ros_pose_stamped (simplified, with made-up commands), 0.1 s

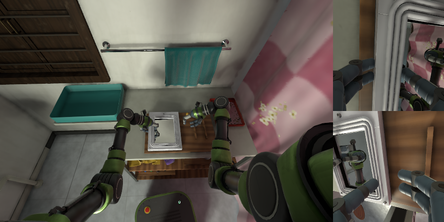R 519 -238 901, 6 38 -92, -15 -91 -39, 30, tips 0 -24 145, 12 23 146, -12 23 146. L 567 -7 827, 10 -25 -96, -18 -96 23, 37, tips 0 27 145, 12 -27 146, -12 -28 146. Base. Head -11 54. Camera 106 -15 1662, 57 -12 -81, -20 -98 0
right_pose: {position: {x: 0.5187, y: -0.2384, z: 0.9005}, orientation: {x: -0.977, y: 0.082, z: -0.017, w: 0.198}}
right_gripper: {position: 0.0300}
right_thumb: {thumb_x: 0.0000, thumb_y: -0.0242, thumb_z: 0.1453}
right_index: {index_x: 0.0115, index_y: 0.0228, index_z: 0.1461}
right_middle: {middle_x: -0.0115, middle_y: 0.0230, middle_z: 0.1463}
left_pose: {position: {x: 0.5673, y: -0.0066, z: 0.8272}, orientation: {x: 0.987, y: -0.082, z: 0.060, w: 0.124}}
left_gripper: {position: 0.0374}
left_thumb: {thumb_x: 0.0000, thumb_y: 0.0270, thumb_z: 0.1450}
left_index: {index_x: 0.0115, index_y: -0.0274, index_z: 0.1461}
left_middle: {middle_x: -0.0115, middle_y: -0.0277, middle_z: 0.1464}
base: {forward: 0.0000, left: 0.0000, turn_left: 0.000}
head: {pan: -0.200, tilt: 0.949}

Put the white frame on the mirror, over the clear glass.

right_pose: {position: {x: 0.5187, y: -0.2388, z: 0.9004}, orientation: {x: -0.977, y: 0.082, z: -0.017, w: 0.198}}
right_gripper: {position: 0.0302}
right_thumb: {thumb_x: 0.0000, thumb_y: -0.0237, thumb_z: 0.1452}
right_index: {index_x: 0.0115, index_y: 0.0231, index_z: 0.1462}
right_middle: {middle_x: -0.0115, middle_y: 0.0227, middle_z: 0.1463}
left_pose: {position: {x: 0.5699, y: -0.0062, z: 0.8274}, orientation: {x: 0.987, y: -0.082, z: 0.060, w: 0.125}}
left_gripper: {position: 0.0220}
left_thumb: {thumb_x: 0.0000, thumb_y: 0.0158, thumb_z: 0.1421}
left_index: {index_x: 0.0115, index_y: -0.0185, index_z: 0.1440}
left_middle: {middle_x: -0.0115, middle_y: -0.0172, middle_z: 0.1438}
base: {forward: 0.0000, left: -0.0001, turn_left: 0.000}
